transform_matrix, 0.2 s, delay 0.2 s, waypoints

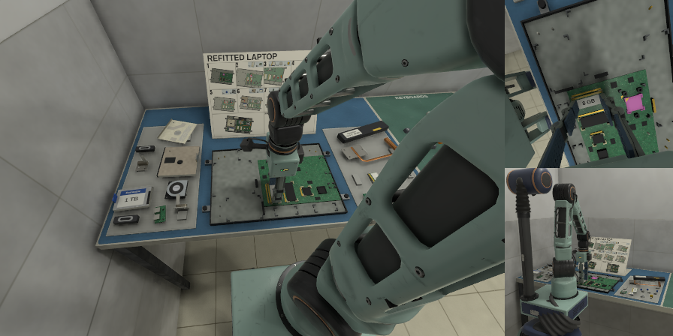R 309 28 887, 1 0 -100, 100 -2 1, 50. Base. Head -6 52. Camera -7 127 1399, 61 -6 -79, -10 -99 0
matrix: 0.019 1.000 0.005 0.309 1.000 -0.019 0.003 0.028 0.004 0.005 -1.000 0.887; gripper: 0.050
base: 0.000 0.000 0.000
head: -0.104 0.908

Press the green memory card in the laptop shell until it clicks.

matrix: 0.020 1.000 0.003 0.308 1.000 -0.020 0.013 0.028 0.013 0.003 -1.000 0.873; gripper: 0.049
head: -0.096 0.901
